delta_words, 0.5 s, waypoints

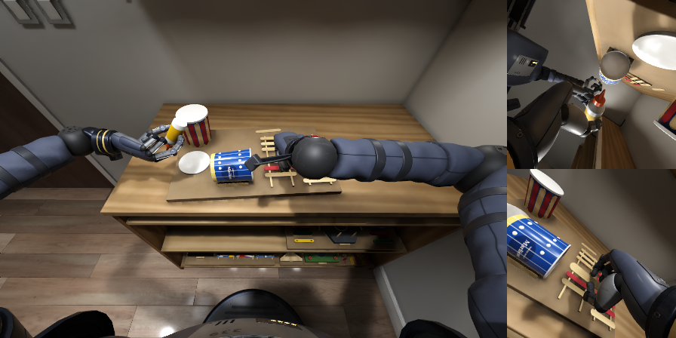R 75 394 361, 1 97 24, -13 -23 96, 4, tips 18 33 106, 18 60 108, 6 44 66, -10 41 59, -21 40 54. L -216 329 400, 77 -15 62, -63 -38 68, 29, tips 16 -23 125, 24 -67 125, 6 -69 126, -10 -43 55, -22 -42 50. Base. Head 1 50. Camera 521, 0 77 64, 100 0 0

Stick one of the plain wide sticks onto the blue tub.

R left 85 up 8 near 7 tipaway 19 cw 1 tipright 1 close 4t501504498i500497499m500501499r500500499l500500500 L right 0 close 15t500490498i499504499m500505499r500500500l500500500 E499500
